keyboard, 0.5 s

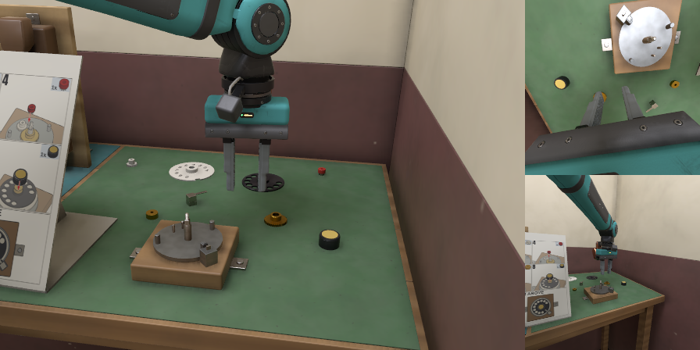R -16 296 635, 0 100 0, -100 0 1, 34. Camera 1189, 1 41 91, 100 -2 0

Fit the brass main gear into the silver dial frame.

> d35 f39 w35 e6
